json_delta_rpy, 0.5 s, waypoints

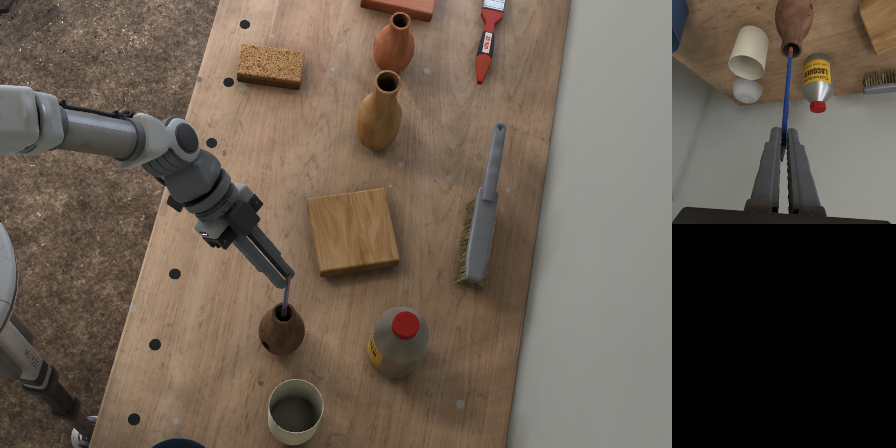R 561 67 279, 69 -31 -66, 40 92 -1, 6. Camera 623 -443 1698, 0 39 -92, 98 20 8

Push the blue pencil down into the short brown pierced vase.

{"arm": {"position": {"x": -0.9, "y": -0.2, "z": -63.7}}}
